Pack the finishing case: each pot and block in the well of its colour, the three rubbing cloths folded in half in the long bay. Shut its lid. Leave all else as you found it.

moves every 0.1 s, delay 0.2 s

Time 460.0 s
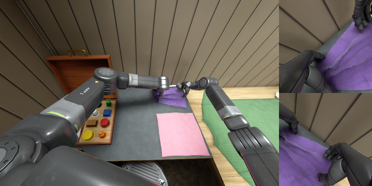C548 R579642374485599498484499599050t515514624i521579625m504579625r488580621l472582609e596595274 L535648373499600490498490401096t515512623i521396625m504391625r487393621l472396602e462573330 E518548

L499500504m500497500
L499500504m500498500
L499500504
L498501505
L498501505
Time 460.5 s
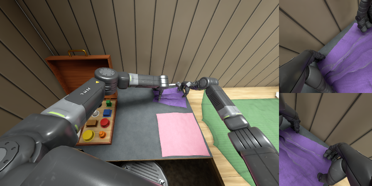C548 R579642374485599498484499599050t515514624i521579625m504579625r488580621l472582609e596595274 L535648375499600490498490401096t515512623i521396625m504394625r487393621l472396602e463573330 E518548

L498501505
L498501505m499494499
L498500505m499493499
L498500505
L499500504m499493499
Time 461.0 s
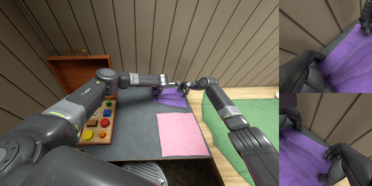C548 R579642374485599498484499599050t515514624i521579625m504579625r488580621l472582609e596595274 L535648378499600490498490401096t515512623i521396625m504396625r487393621l472396602e464573330 E518548

L499500504
L499500504
L498500503
L498500502m500495499
hold
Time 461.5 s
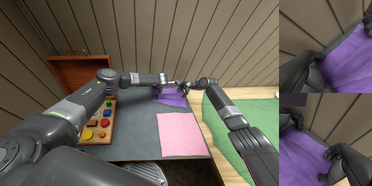C548 R579642374485599498484499599050t515514624i521579625m504579625r488580621l472582609e596595274 L535648380499599490498490401096t515512623i521396625m503393625r487393621l472396602e465573330 E518548

hold
L499500500m500496500
hold
Lm501496500
hold
Rt500497500i500503500m500503500r500502500l500503500 Lt500498501i500502501m501501500r500503500l500502501
R499499498t500492500i500508500m500508500r500508500l500508500 L499498499500500499500t500496501i500505501m500505500r500505500l500503502
R498499495501500500500t500487500i500513500m500513500r500513500l501509499 L499495499501500499500t500495501r500505500
R498498492502500500500t500484500i500515500m500516500r500516500l501510497 L499491497503500499500t500494501i500503500m500505500r500505500
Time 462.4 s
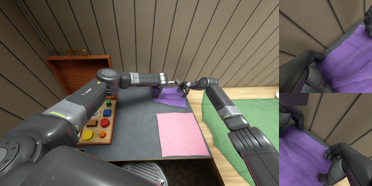C548 R579642374485599498484499599053t515513624i521581625m504581625r487582621l472584609e596595274 L535648381499600490498490400096t515511623i521397625m504394625r487395621l472397603e465573330 E518548

R498497489503500499500i500511500l500509496 L499488495504500499500m500505500l500503501
R498498487504500499500 L498491494505500499500t500489503i500504501m500503501r500505500l500504502
R498499487503501500500r500501500 L497495495506500499500t500501500i500500499m500502500r500501500l499500500
R498499488503501500500 L497497494506501499500t500499500i500502500m500501500r500503500l500501501
R498499488503500499500 L497498494505501498500t500492501i500505501m500504500r500503500l500503502
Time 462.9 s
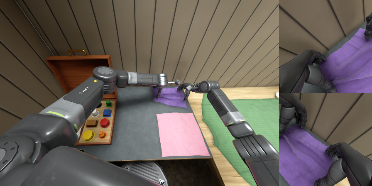C548 R578642369486599503484495599088t515495624i521598626m504598625r487599622l473596607e599599268 L535644379501600497498497400083t515500626i521403626m504401626r487402621l472402605e462572330 E518548

R497501488503500499500 L497499494505501498500t500503499i501500500m500500499r500499500l501501500
R497503490503500500500 L497500494505501498500t500505499i500497500m500499500r500497500l500499499
R498506493 L497502495505500499500t500507498i500495499
R499507497 L498505496504500499500
R499505499 L499505497
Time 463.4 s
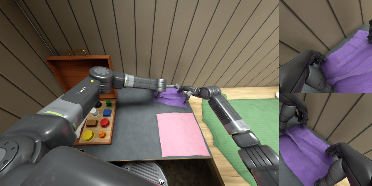C548 R577643364486599508485490598088t515495624i521599626m504598625r487599622l473596607e603603260 L534644377504600507496507400086t515503625i521403626m504402625r487402621l473405607e457572331 E518548

R499503499 L499504499
L499501500
hold
hold
hold
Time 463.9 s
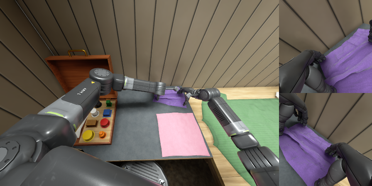C548 R577646364486599508485490598088t515495624i521599626m504598625r487599622l473596607e602604259 L533646376504599510496510401088t515505624i521401626m504401626r487401621l473405607e457574331 E518548

hold
R499500500
R499502500 L499501499
R499504499 L499503499
R499504499 L499504499
R499504499 L500503499
R500503499 L500502499
R500502499 L499501499
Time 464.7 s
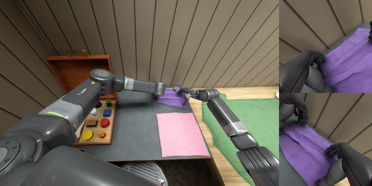C548 R577648364486599508485490598088t515495624i521598626m504598625r487599622l473596607e602604259 L533648376504599510496510401088t515505624i521401626m504401626r487401621l473405607e457575330 E518548

L499502499
Lt501500500
hold
L499501499
hold
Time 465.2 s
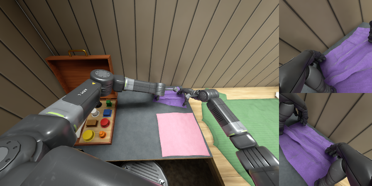C548 R577648364486599508485490598088t515495624i521598626m504598625r487599622l473596607e602604260 L534648377505599509496510401088t514505624i521401626m504401626r487401621l473405607e457575331 E518548

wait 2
R499501499501500500500 L499501498t502500501
R499501499502500500500 L499501497502500500500
L500501495t502501500
R500501498 L500501494
R500502498501500500500 L500501494501500500500
R500501497502500500500 L500501495t502504499
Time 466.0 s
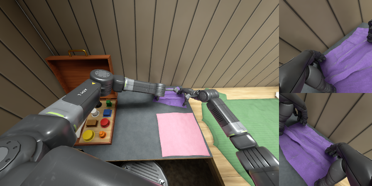C548 R577648364486599509485489598089t515495624i521598626m504598625r487599622l473596607e602604260 L534648376505599511496511401085t514502625i521401626m504401626r487401621l473405607e457575331 E518548

L500501494502500500500
L500501493t502505499
R500502497501500500500 L500501492t502507499
R500501497502500500500 L500501493501500500500t502508498
R500501497 L500501493
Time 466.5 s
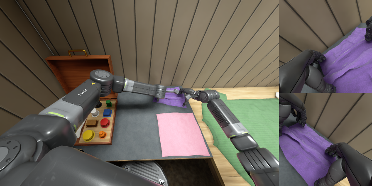C548 R577648364486599510485488598088t515496624i521598626m504598625r487599622l473596607e602605259 L534648374505599512496513401084t515501625i521401626m504401626r487401621l473404607e457576330 E518548

R500502497 L500501493501500501500t501507498
R500501497501500500500 L500501493t501507499
R500501497502500500500 L501501493501500500500t500506499
R500501497t499497500 L500501493502500500500
R500502496 L500501493
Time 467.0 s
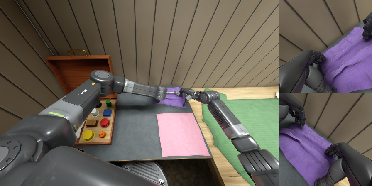C548 R577648363486598512485486598086t515497625i521598626m504598625r487599622l473596607e603605257 L534648371504599514496514401088t516505624i521401626m504401626r487401621l473404607e457576330 E518548

R501502496 L500501493t500506499
Rt499495499 L500502493
R501502496t499494498 L500502493
Rt499493498 L500502493
R501502496t499493498 L500502493t500507498
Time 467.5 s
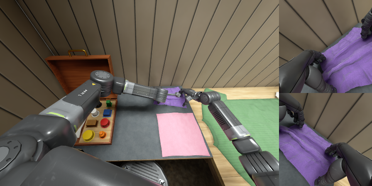C548 R578647363486598513485485598085t516499626i521598626m504598625r487599622l473596607e603606256 L534647369504599515496515401087t515504625i521401626m504401626r487401621l473404607e457576330 E518548

R501502496t498493498 L500501492
R501501496t498493498 L500501492
R501501496t498492498 L500501494t500506498
R501501496 L500501494
R501501496 L500501493
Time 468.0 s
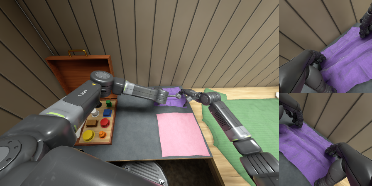C548 R578647362486598513485485598087t515496624i521598626m504598625r487599622l473596607e604606255 L534647367504599515496515401090t515506624i521401626m504401626r487401621l473404607e457577330 E518548

R501502496 L500501493t501504499
R500502496 L500502494t501503500
R500502496 L500502494
R501502495t499495499 L500502493t501503500
R501502495 L500502492
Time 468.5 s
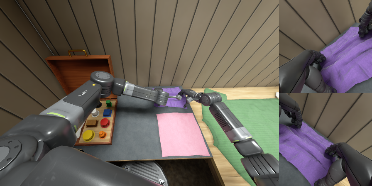C548 R578647361486598513485485598089t515495624i521598626m504598625r487599622l473596606e604606254 L535647365504599515496515401089t514506624i521401626m504401626r487401621l473404606e457577330 E518548

R501502495 L500502492
R501502495t499495499 L500502492t502506498
R501502495 L500501492
R501502495 L500501493t502507498
R501502495 L500501494
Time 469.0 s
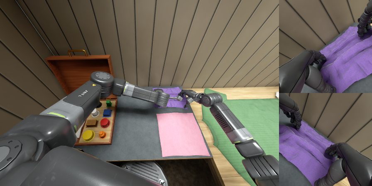C548 R578647360486598513485485598088t515496624i521598626m504598625r487599622l473596606e605606253 L535647362504599515496515401086t515503625i521401626m504401626r487401621l473404606e457577330 E518548

R501502495 L500501493
R501502495 L500501493
R502502495 L500501493
R502502495 L500501493
R501502495t499493499 L500501494
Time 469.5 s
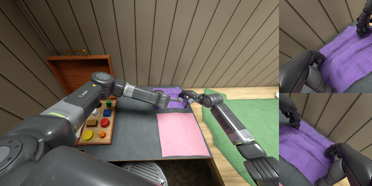C548 R579647358486598513485485598088t515496625i521598626m504598625r487599622l473596606e606606252 L535647360504599515496515401088t515505624i521401626m504401626r487401621l472404606e457578330 E518548

R501502495 L500501494
R501502495 L500501493
R501501495t498495498 L500501493t501504500
R501501495 L500501493
R501502495t498496498 L500501493
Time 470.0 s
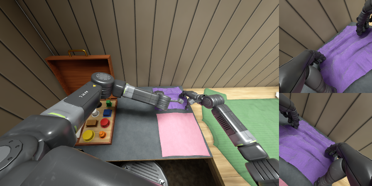C548 R579647357486598513485485598090t516494625i521598626m504598625r487599622l473597606e606606251 L535647358504599515496515401088t515505624i521401626m504401626r487401621l472404606e457578329 E518548

R501502495 L500502493
R501502495t498497499 L500501493
R501502495 L500501493t501507498
R501502495 L500501493
R501502495 L500501494t500506498
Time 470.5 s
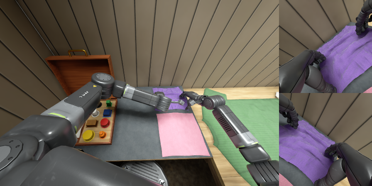C548 R580647356486598513485485598088t515496624i521598626m504598625r487599622l473597606e607606250 L536647355504599515496515401087t515503625i521401626m504401626r487401621l472403606e457579329 E518548

R501502494 L500501494
R501502494 L500501494
R501502495 L500501493
R501502495t498494499 L500501493
R501502495 L499501494
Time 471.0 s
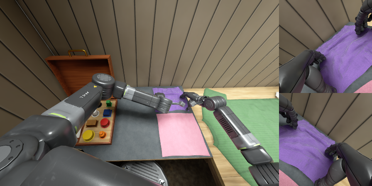C548 R580647354486598513485485598088t515496624i521598626m504598625r487599622l473597606e608607248 L536647353504599515496515401088t515505624i521401626m504401626r487401621l472403606e458579329 E518548

R501502495t498493498
R501502496 L499501497
Lt500504500
hold
Rt499495499
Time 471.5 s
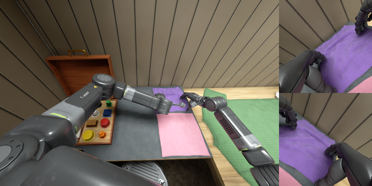C548 R581647353486598513485485598089t515495624i521598626m504598625r487599622l473597606e608607247 L536647352504599515496515401088t515505624i521401626m504401626r487401621l472403606e458580329 E518548

hold
Rt499496499 Lt501504498
hold
R500500498t500502500r500496500l500499501 L499500498t500500499r500502500l500500501
R500497498t500508501i500497500m500498500r500494500l500497501 L499497499t500495501i500504500m500502500r500506500l500504502
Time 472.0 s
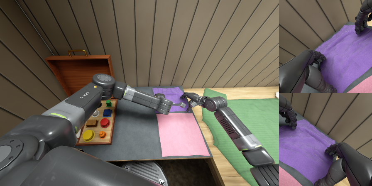C548 R581647353486598513485485598090t514494624i521598626m504598625r487599622l473597606e608607247 L536647352504599515496515401089t515505625i521401626m504401626r487401621l472403606e458580329 E518548

R500493501t500503501i499500500m500499500r500498500l500499500 L500493502500500500500t500498501i500502500r500501500l500499500
R499488506500499499500t500501500i500499500m500499500r500502500l500502499 L500489506499501500500
R497489512498498498500t500498500 L500489511498502499500l500498499
R497494516496498497500 L500494516496503499500
R497498518496498497500 L500498518495503500500
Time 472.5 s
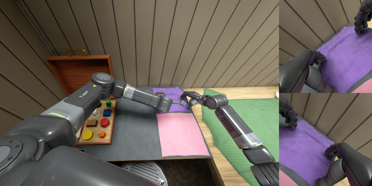C548 R581645354487598513485485598085t515498625i521598626m504597625r487596622l473596606e608606249 L536645353504599514495514401085t515503625i521404626m504403626r487404621l472404606e457579330 E518548

R497499519496498497500 L501499519495503500500
R497499518496498497500 L502499519496503500500
R497499518496498496500 L501500518496503500500e502493502
R498501516496499497500 L501502515496503499500e502495501
R498505513497499498500 L501505512497502499500
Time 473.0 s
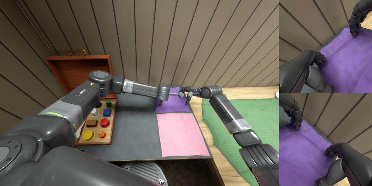C548 R580644364492600504480495598085t515497625i521596626m504597625r487597622l473598606e603601261 L537644363505600505490505401085t515504625i521404626m504403626r487403621l472404606e456576330 E518548

R499507508 L500507508
R499506503500500499500 L500505504500501500500
R499503500 L499502501
L499501499500500500500
L499500499
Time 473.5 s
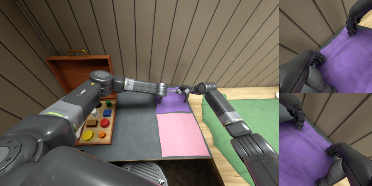C548 R580648369495600500479499598085t515497625i521596626m504597625r487597622l473598606e598599269 L538647368505600501486501401085t515504625i521404626m504403626r487403621l472404606e457576330 E518548

hold
hold
R500500499 L500501499
R500503499 L500504499
R499506499 L499505499
R499506500 L499505499
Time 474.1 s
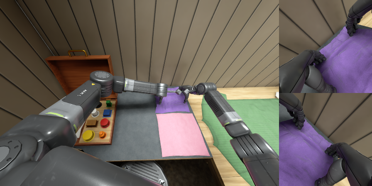C548 R580648369495600500479499598085t515497625i521596626m504597625r487597622l473598606e598599269 L538648368505600500487501401085t515504625i521404626m504403626r487403621l472404606e457577330 E518548

R499505499 L499505499t500498500i500501500r500504500l500502501
Rt501501500 L499504499t500493501i500504501m500502500r500506500l500503501
hold
R499504499 L499503500i500502500
Lt501495501
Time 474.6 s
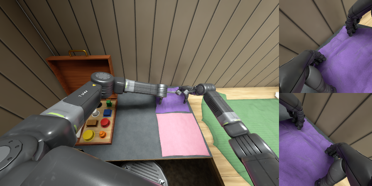C548 R580650370495600501479498598086t514496624i521596626m504596625r487597622l473598606e597599270 L538650368505600501487501401084t515503625i521406626m504403625r487407621l473407608e458578330 E518548

Rt502502500
Rm501501501 Ll500501501
Lt501496500i500499500
Rt502503501 Lt501497500m500501500
Rm501502501 Lt501498500i500499500r500501500
Rt502504501 L498502499m500502501
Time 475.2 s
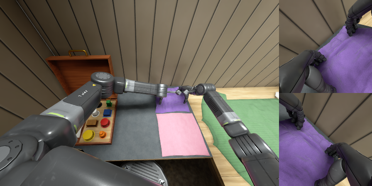C548 R580650370495600501479498598086t515495624i521596626m504596625r487597622l473598606e597599270 L538650369505600501487501401083t515503624i521406626m504403625r487409621l472408608e458578330 E518548

Rt501507500i500496500m500495500r500495500 Lt501493501i500502500m500503501r500501500
R499503498t500506500 Lt501489501i500504500m500504500
Rt500506500i500496500r500495500 Lt500489501i500504500
Rt500508501i500497500m500495500r500495500 Lt500489501i500503500m500505500r500501500l500501500
Ri500496500r500495500 Lt500489501i500503500m500506500r500502500l500502501
Rm500495500r500495500l500503499 Lr500502500
